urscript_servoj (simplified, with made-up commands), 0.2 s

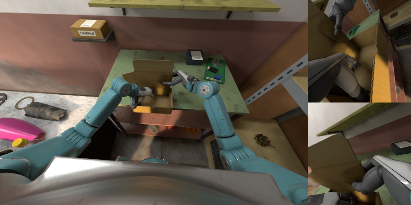R joints 25 12 -19 103 45 -52 46, 545 -26 937, 6 88 -47, 100 -7 0, 5, tips 16 30 123, 21 48 123, 4 51 123. L joints 29 17 -32 102 34 -73 -12, 486 74 815, 2 -1 -100, -67 74 -2, 93, tips 15 9 123, 21 -97 126, 4 -100 124. Torso joints 298. Base. Head 4 57. Camera 140 4 1340, 54 4 -84, 7 -100 0
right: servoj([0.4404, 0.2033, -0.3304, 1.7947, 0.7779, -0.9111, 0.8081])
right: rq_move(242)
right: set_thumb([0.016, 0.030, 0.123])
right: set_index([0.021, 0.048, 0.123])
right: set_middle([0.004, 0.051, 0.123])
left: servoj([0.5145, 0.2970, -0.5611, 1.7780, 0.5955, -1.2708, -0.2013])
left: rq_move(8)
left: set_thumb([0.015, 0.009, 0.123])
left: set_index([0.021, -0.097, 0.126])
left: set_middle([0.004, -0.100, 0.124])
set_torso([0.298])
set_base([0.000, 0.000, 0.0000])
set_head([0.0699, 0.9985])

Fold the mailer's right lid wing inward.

right: servoj([0.4460, 0.2015, -0.3310, 1.7890, 0.7776, -0.9117, 0.8084])
right: rq_move(255)
right: set_thumb([0.015, 0.037, 0.121])
right: set_index([0.020, 0.038, 0.121])
right: set_middle([0.004, 0.044, 0.122])
left: servoj([0.4979, 0.3004, -0.5630, 1.7509, 0.5994, -1.2434, -0.2190])
left: rq_move(48)
left: set_thumb([0.015, 0.003, 0.124])
left: set_index([0.021, -0.097, 0.125])
left: set_middle([0.004, -0.098, 0.125])
set_base([0.000, 0.000, -0.0001])
